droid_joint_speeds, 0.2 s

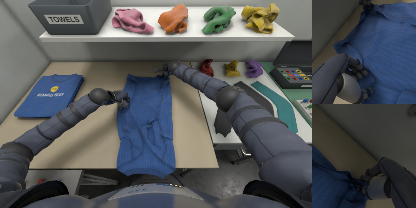R joints 67 9 -79 44 36 -38 45, 771 -64 31, 20 3 -98, 97 15 20, 0, tips 16 39 125, 22 53 126, 9 52 128, -13 47 121, -28 49 109. L joints 31 45 -48 110 34 -64 31, 521 180 26, 0 0 -100, -94 34 0, 28, tips 15 -25 124, 21 -68 125, 4 -68 125, -12 -69 121, -28 -71 109. Torso joints 696. Base. Head 0 54. Camera 123 0 598, 58 0 -81, 0 -100 0

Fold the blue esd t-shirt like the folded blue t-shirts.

[0.00, 0.00, 0.00, 0.00, 0.00, 0.00, 0.00, 1.00, 0.000, 0.000, 0.000, 0.000, 0.000, 0.000, 0.000, 0.000, 0.000, 0.000, 0.000, 0.000, 0.000, 0.000, 0.000, -0.03, -0.01, -0.01, -0.04, -0.03, 0.05, -0.01, 0.71, 0.000, 0.000, 0.000, 0.000, 0.000, 0.000, 0.000, 0.000, 0.000, 0.000, 0.000, 0.000, 0.000, 0.000, 0.000, 0.000, 0.000, 0.000, 0.00, 0.00, 0.00]
